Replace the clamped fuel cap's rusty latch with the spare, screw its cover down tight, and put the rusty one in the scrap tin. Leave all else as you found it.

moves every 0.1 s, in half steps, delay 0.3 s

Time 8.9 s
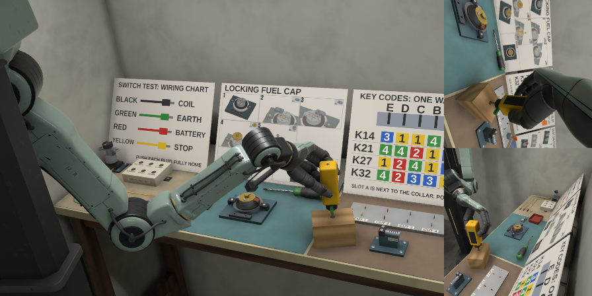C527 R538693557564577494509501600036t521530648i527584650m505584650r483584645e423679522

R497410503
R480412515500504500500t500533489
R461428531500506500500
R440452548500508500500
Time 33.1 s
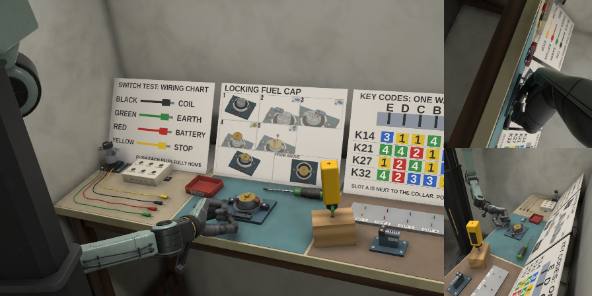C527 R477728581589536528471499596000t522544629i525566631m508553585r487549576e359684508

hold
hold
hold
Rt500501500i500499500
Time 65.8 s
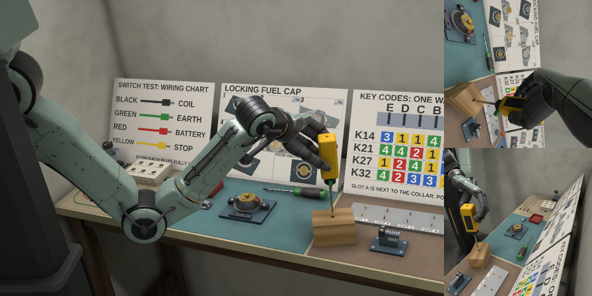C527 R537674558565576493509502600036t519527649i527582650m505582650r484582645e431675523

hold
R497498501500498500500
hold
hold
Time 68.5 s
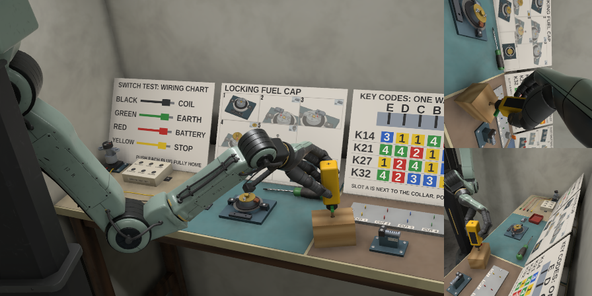C527 R537693558566575492511500599041t519524649i527584650m505584650r484585646e421680522

R465460505t501491500i500510500m500510500r500510500
R458452506t500490500i500511500m500511500r500510500
R458448506t500490500i500511500m500511500r500511500
R461452505t500489500i500510500m500511500r500511500
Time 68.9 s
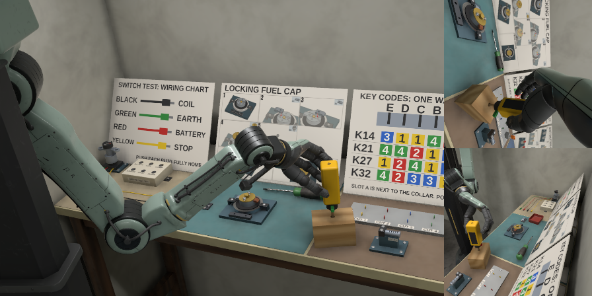C527 R535691559566575493511500599060t519516648i527595650m505595650r484596646e420680522

R470462504t500490500i500510500m500510500r500510500
R479474504
R488488502
hold
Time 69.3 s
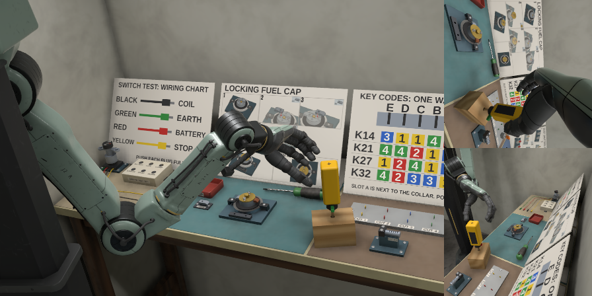C527 R527681560566575493511500599083t519505648i527608650m505608650r484608646e417681522

hold
hold
Rt501499500i499502500m500493499r500499500
R500498500t500496500i496505500m500468491r500478497
Rt500493499i494507499m501444465r501448480
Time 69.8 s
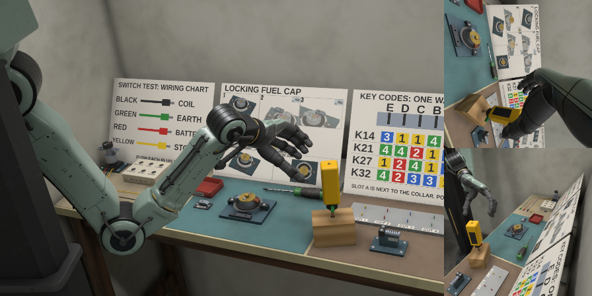C527 R522677560566575492511500599100t519497648i527616650m505616650r484616646e417681523

Rt500492499i494506498m503450447r502439451
Ri496504499r503461443
Rm501493481r502486462
Rm500498492
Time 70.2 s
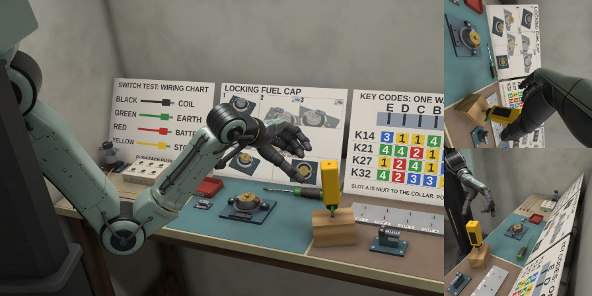C527 R523676560566575492511500599084t519491648i523622649m507567626r484574633e417681523

Rm500499494r500500493
hold
Rm500500498
R498502504499498502500t500507502i500493502
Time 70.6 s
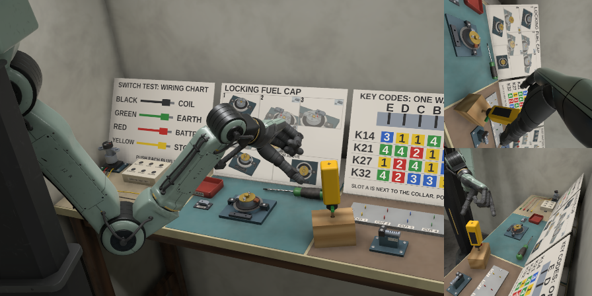C527 R523676560566575492511500599083t519487647i520625648m508552593r487548584e417681523

R490510513499492506500t500511502i500489502
R481518524497486512500t500513501i500488501
R472526534497482518500t500511500i500489500
R467532542495476522500t500508499i500490499
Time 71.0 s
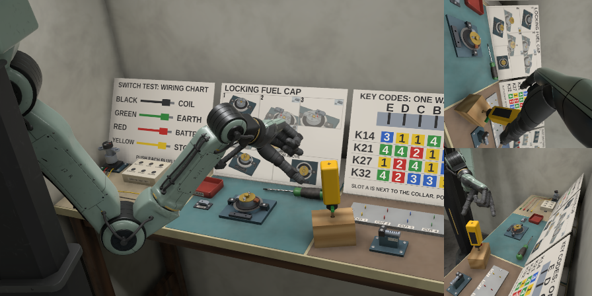C527 R522677561565576493510500600077t519490648i520621650m508552590r486549580e417681523

R465534546495474522500t500508499i500490498
R466536549497474523500t500508498i500490492
R464534548496474524500t500509493i501491488
R465530546496474524500t501511485i502491484
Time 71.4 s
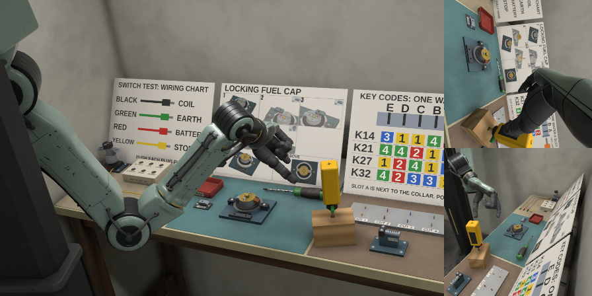C527 R515683569555584500494504600055t520505649i520605650m508552590r486549580e420680524

R465530546496474524500t502510482i502491488
R466528549496474524500t502508488i502491494
R466530549496474524500t501507495i501491499
R466532549494474524500t500509499i500495500
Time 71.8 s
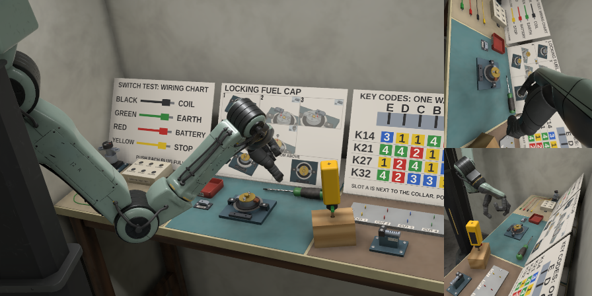C527 R506691580539592506474505596034t521519638i521591634m508552590r486549580e424678528

R464538548495474522500t500508499i500495500
R464540548497474523500
R466542549496474524500t500501500i500497500
R466542549497474523500t500501500
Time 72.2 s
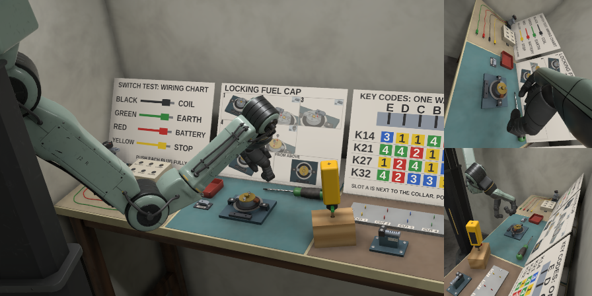C527 R498699591521598508454503589019t522529629i523582631m508552589r486549580e430674533

R468548545498476521500t500502500i500499500
R473552536497482516500t500500499i500497499r500500499
R484548522498490510500t500499500i500499500r500499500
R495536507t500501500i500501500
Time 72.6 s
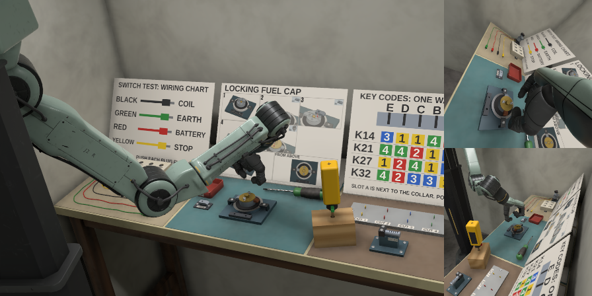C527 R489709601502600506437496578014t522533629i523579631m508552589r486549580e435670540

R500518500i500501500
R500504500
Rr500501500
hold
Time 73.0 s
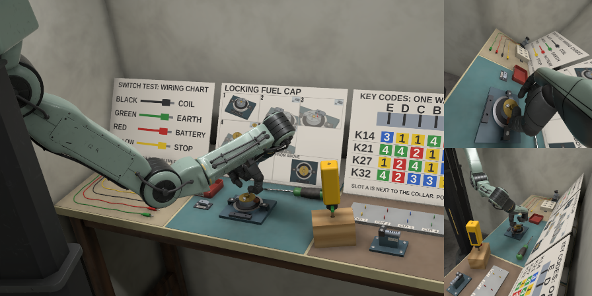C527 R486718605495600505433493574013t522534629i523578631m508552589r486548580e437667544

hold
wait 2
R500514500500498500500t500502500i500498500
R500528500t500502499i500497499r500500499
R500528500500498500500t500501500i500499500r500499500
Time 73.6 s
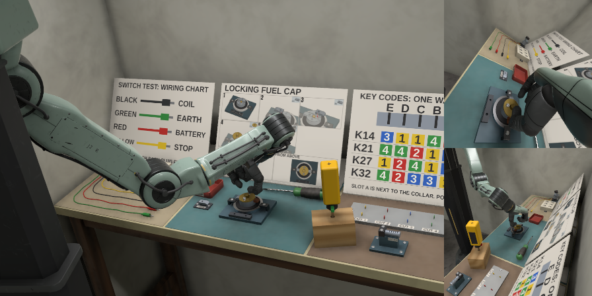C527 R486718605495600505433493574012t522534629i523578630m508552589r486549580e437667544

R500520500t500501499i500498499
R498510499t501505498i501495498m500500497r500500497
Rt500499500i500499500m500501500r500501500
R500500500t500502500i500498500m500500499r500501499
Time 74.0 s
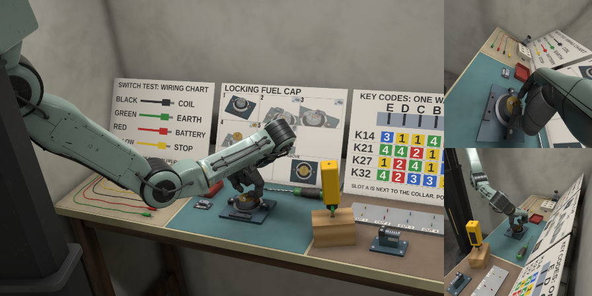C527 R486722605495600505432493573009t522536628i523577630m508552589r486549580e437667545

Rt500498502i500502502m500500502r500500502
Ri500499501
Rt500502501i500496501
Rt500504500i500495500
Rt500504500i501495500
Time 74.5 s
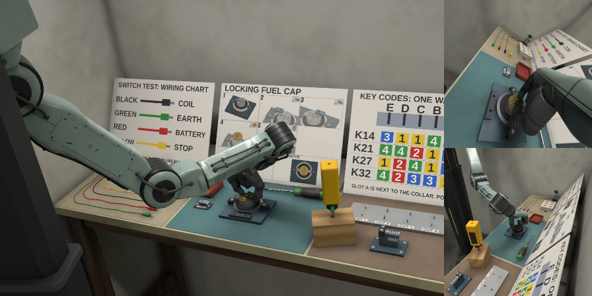C527 R486724605495600505432493573007t522538628i524575630m508552589r486549579e437667545

Rt500504500i501494500
Rt500499500i500498499r500500499
Rt500501498i500497497m500500497r500500497
Rm500500496r500500496
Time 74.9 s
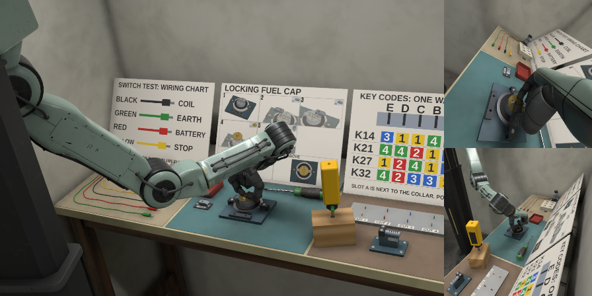C527 R486724605495600505432493573001t522541629i524570632m508552589r486548580e437667545

Rt501504499i501496499r500500496
Rm500500496r500500497
Rm500500496r500500497
Rm500500496r500500497
hold
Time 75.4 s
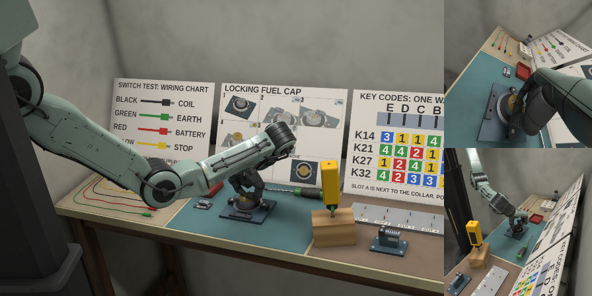C527 R486724605495600505432493573002t522540628i524569630m508552586r486549576e437667544

Ri500497498m500501497r500501498
R500490500
R499480497500502500500
R493480486500508500500t500504498r500501499
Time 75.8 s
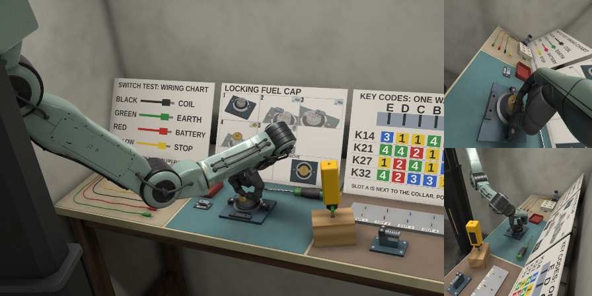C527 R486724605495600505432493573001t523540629i525569631m508552581r486549572e437667545

R486486472500516500500i501497499
R479496458500524500500t500503499
R474502450502530501500
R473504447502534501500t500502500i500498500
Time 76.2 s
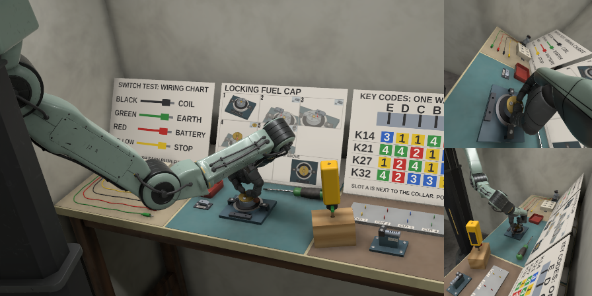C527 R486721604495600505434493574001t523541629i524568631m508553579r486550571e436669543

R473506447500534500500t500501501i500499501m500499511r500498509
R475514452499532502500t500503501i500497501
R480520461499528502500t500504501i500498501
R487522475500522500500
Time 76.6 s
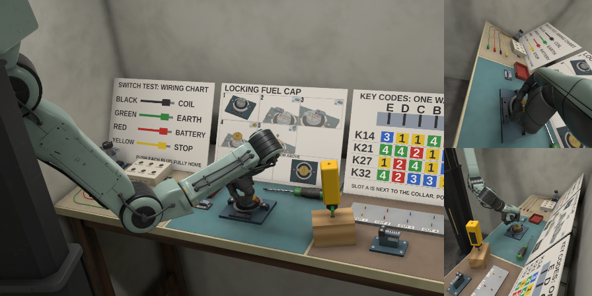C527 R481720594497600507451492587000t523544627i525565630m508553579r486550570e423677533

Rt499500500
R499504497498502499500t500502498i500497498m500500498r500500499
Rm500500496r500500497
Rt501503498i501496498r500500496
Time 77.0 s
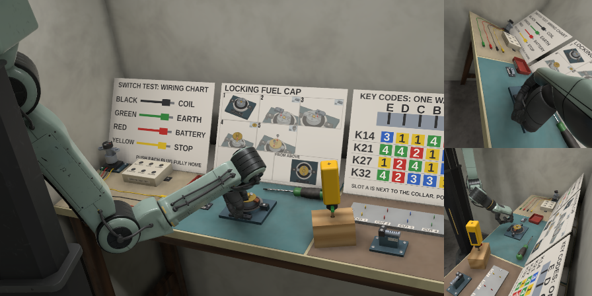C527 R476724585498600508471492595000t523547629i525564631m508552590r486548579e411683526

Rt500502499i500498499m500500497
R500496500t500499500i500501500
R500492500t500490501i498512501m500500501r500500502
R500484500t500480501i498518500m500500503r500500504
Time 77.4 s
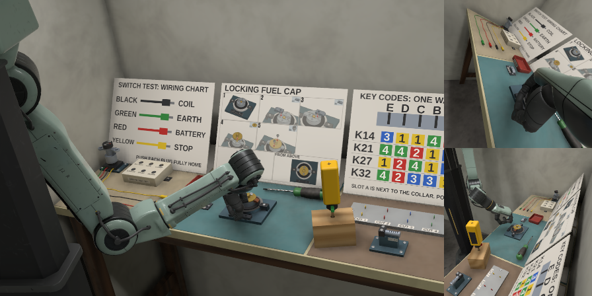C527 R476725585498600507472493596000t522547628i525562630m508552586r486548576e411683526

R500478500t500479501i498521500r500500504
R500476500t500487501i498516499m500500503
R500476500t500494500
R506472496502502496500
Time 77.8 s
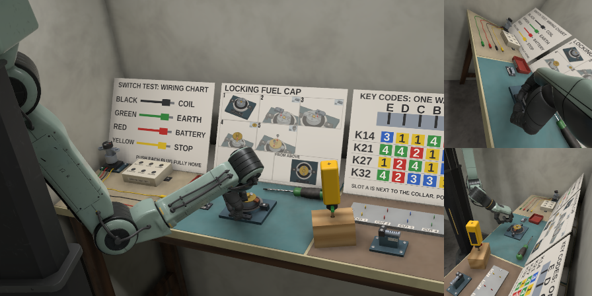C527 R476723585498600507472493596000t522542629i524569631m508552586r486548577e411683526

R514470488504506491500t500499499
R522464479504510485500
R532454472506512476500
R535446469507514473500
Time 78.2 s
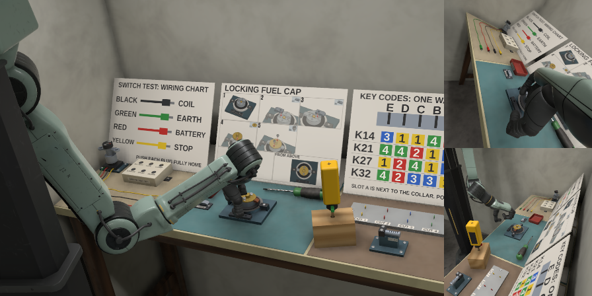C527 R476718585499600507472493596027t522524629i522589630m508552589r486548580e411683526

R538444468509516473500
R538448468509516473500
R538454468508516471500
R539464469508516471500
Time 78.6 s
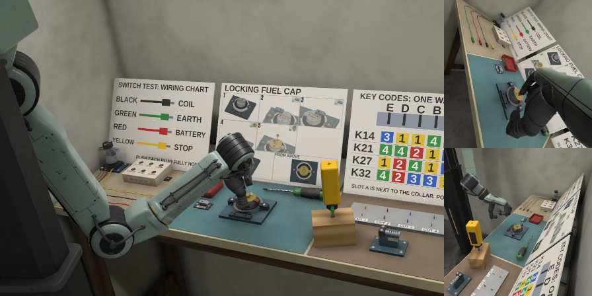C527 R484707579516598512480492598028t522524629i522589630m508552589r486548580e408684524

R539480469507516473500
R540492467507516473500
R541496465508516471500
R544494464508516471500
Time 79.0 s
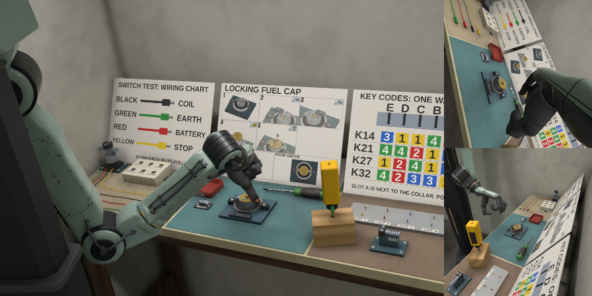C527 R493697573536592515489488599028t522524629i522589630m508552589r486548580e404685521

R546492463508516471500
R552490461508516471500
R552490461508516471500
R550496469508516471500
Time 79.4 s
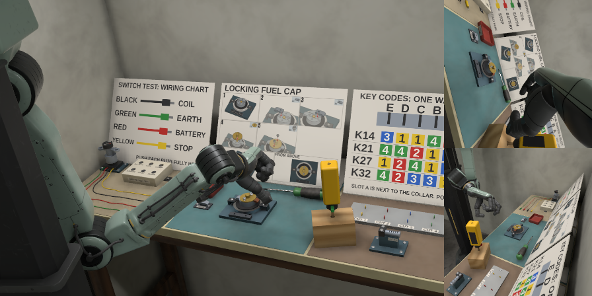C527 R504694565558580515499482598028t522524629i522589630m508552589r486548580e398686518

R548506479507514473500
R539512491505512478500
R528516497504510485500
R515512500502506490500
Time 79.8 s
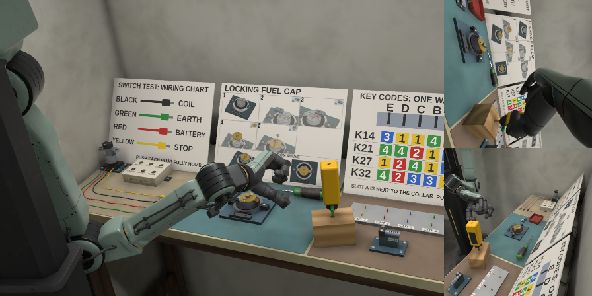C527 R515692558573567513505476597028t522524629i522589630m508552589r486548580e394686517

R506506502
hold
hold
hold
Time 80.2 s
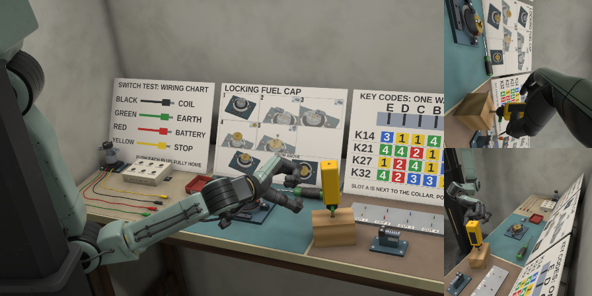C527 R523694555583555509510471595028t522524629i522589630m508552589r486548580e392687517

Rt500499502i500501503m500500501
Rt500493511i500510513m499502516r500499507
Rt501480519i502523519m498517541r499500530
Rt501470516i503530513m497553554r498532559
Rt498472507i505522505m498562540r498566556
Rt497484500i504510500m499548516r498574530
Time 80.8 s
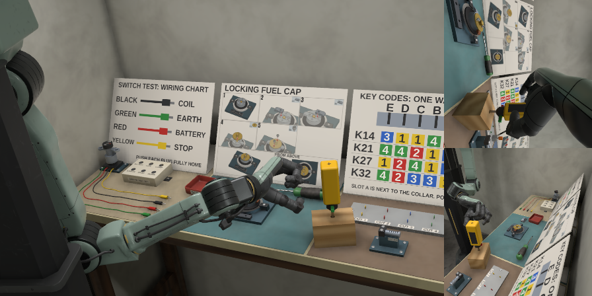C527 R524694555583555509509471595032t522522633i522593636m508552594r486548581e392687517

Rt497493499i503503500m500526502r499547505
Ri501501500m500513500r500519498
hold
hold
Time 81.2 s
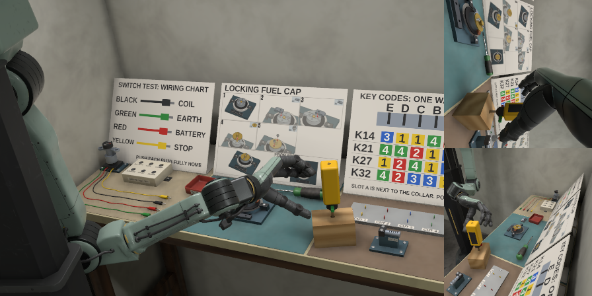C527 R524694556583555509509471595111t521489648i526624649m505613650r484607648e392687517

R513510499t500504501m501500500
R530518502t500509502i500496501m500496500r500496500
R540524504t500512501i500493501m500492500r500493500
R542526503500502500500t500512501i500491501m500490500r500490500
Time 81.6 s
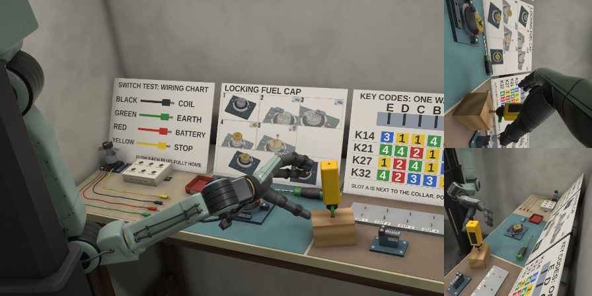C527 R523694555583555509509471595115t520487647i527625649m505626650r484626646e392687517

R540526502t500511500i500490500m500489500r500490500
R536524502t500510500i500490500m500489500r500490500
R530520502t500510500i500490500m500489500r500490500
R523516501t500510500i500491500m500490500r500489500
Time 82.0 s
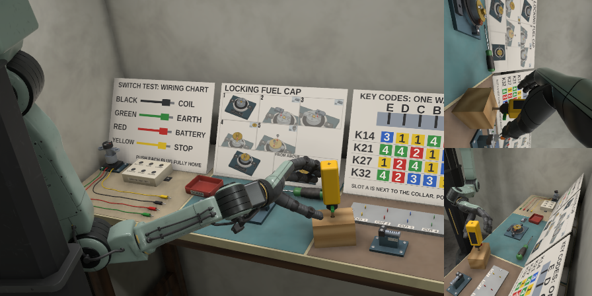C527 R530698556583555508510471595103t520498649i527619650m505620650r484620646e399686518

R513508501t500510500i500490500m500490500r500489500
Rt500508500i500490500m500490500r500489500
Rt500501500i500490500m500494500r500490500
Rt500496500i500496500m500495500r500501500
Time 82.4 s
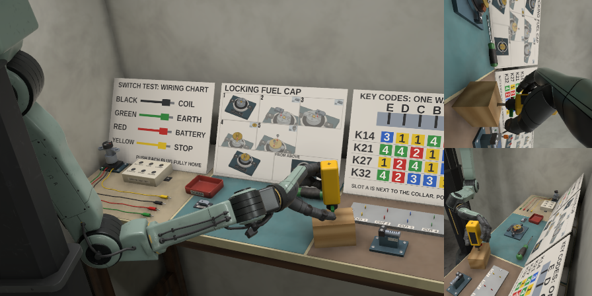C527 R538704557583555508510471595073t520512649i527604650m505604650r484605646e405685518

Rt499498500m500499500r500499499
Rt500505499i500498499m500498499
Rt500511499i500494499m500498499
Rt501514498i500492499m500496499r500498500
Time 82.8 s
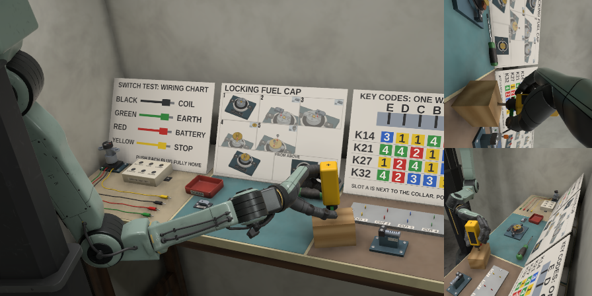C527 R539704557583555508510471595060t520515649i527593650m505594650r484597646e405685518

Rr500498500
Rt500512499i500494500m500494500
Rm500495500
Rt500502500
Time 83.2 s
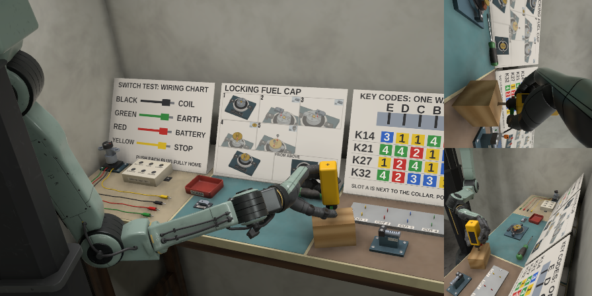C527 R539704557583555508510471595048t520522648i527587649m505592649r484596645e405685518

Rt500501500i500497500m500496500
Rt500499500i500498500
hold
Rt500499500i500499499m500498499
Rt500499500
hold
Rt500498500m500498500
hold
Ri501500500
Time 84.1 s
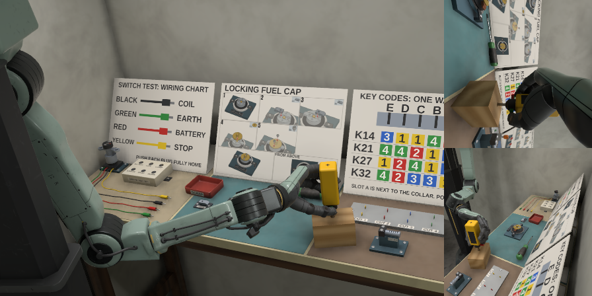C527 R539704557583555508510471595045t520524648i527586649m505589650r484595645e405685518

R500494500496500505500t500498501i500502501m500499500
R499488502492498509500t500496501i500506501m500503500r500501500
R499482502490498513500t500495500i500508500m500505499
R501478503487498514500m500505500
R501478503487498514500m500503500
R498480504487498514500
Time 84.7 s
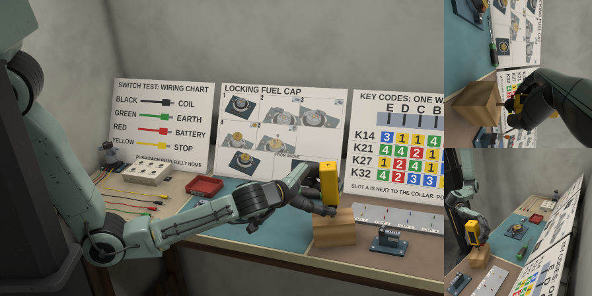C527 R538703557581559506511475596051t520520649i527590650m505591650r484595645e407684518

R498480504487500514500
R499480502487500514500
R501480503489498515500
R500480504489498515500
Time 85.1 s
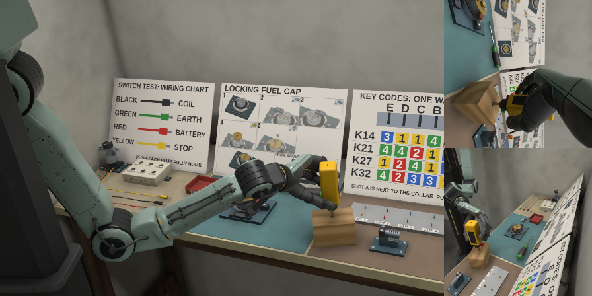C527 R538698557574567501512486598058t520518648i527595650m505595650r484596645e412683519

R500482504490498513500
R499486502492498509500
hold
hold
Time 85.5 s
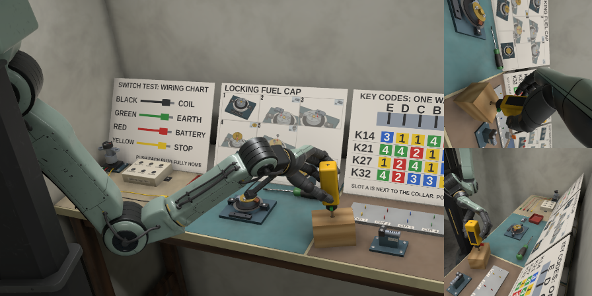C527 R538694558566575495511496599058t520518648i527595650m505595650r484596645e419680521

hold
R499500502500504500500t500504500i500497500m500496500r500497500
R501500503500508500500t500508500i500493500m500493500r500493500
R500498504500510500500t500510500i500490500m500490500r500490500
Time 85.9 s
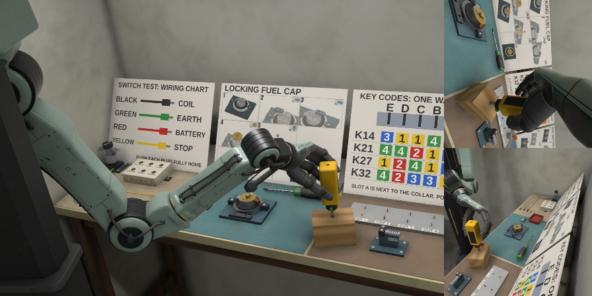C527 R538693558564576493511499599058t520518648i527595650m505595650r484596645e423679522

R499498502500508500500t500511500i500489500m500490500r500489500
R499500502500504500500t500498500i500490500m500489500r500489500
Rt500503499i500498499m500499499r500495500
Rt502519495i500494498m500498498r500499500
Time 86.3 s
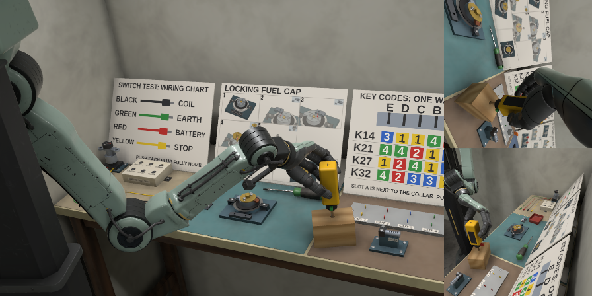C527 R538693558564577490517499599041t520526649i527586650m505586650r484587645e422679522

Rt503534490i500488496m500496497r500498499
Rt503535489i500484495m501492497r500496499
Rt502534490i500481495m501490497
Rt502533490i499480495
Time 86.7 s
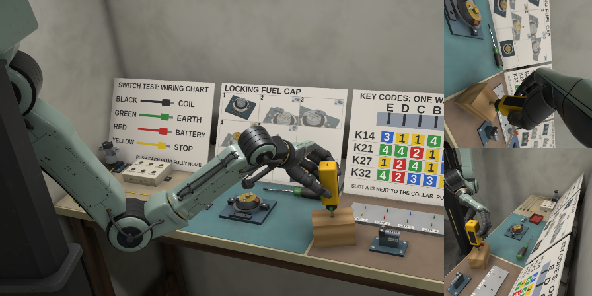C527 R538693558563577489518500598037t520527648i527583650m505583649r484582646e422679522

hold
hold
R500478500
R500454500
R500424500
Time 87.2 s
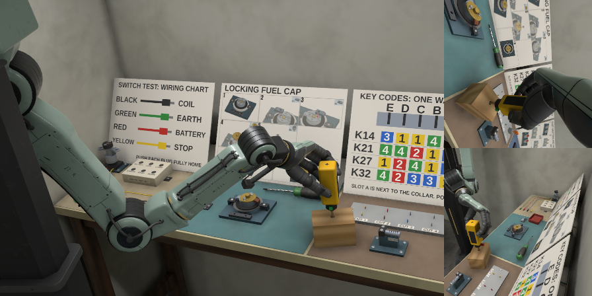C527 R538693558563577489518500598036t520529648i527584650m505583650r484582646e421679522

R495410502
R480414515500502500500
R462430532500504500500
R442452549500508500500
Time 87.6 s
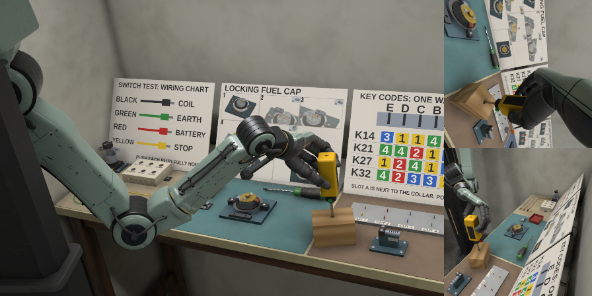C527 R538687558563577489518500598036t521529648i527584650m505583650r484582646e425678523

R429470559500508500500t500533489r501495499
R423482563498508499500
R421486562500508500500
R423490563500508500500
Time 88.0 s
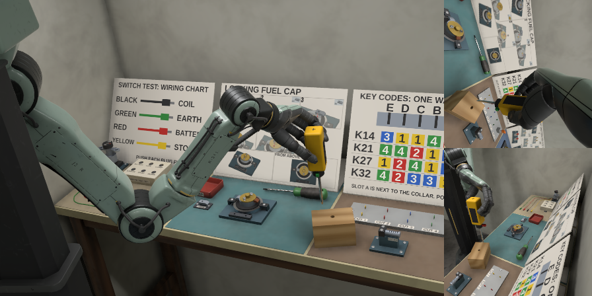C527 R530669564563577487521500598036t521529648i527584650m505583650r484582645e427677527

R423498563499508502500
R424508561499508502500
R426514562500508500500
R425522559500506500500
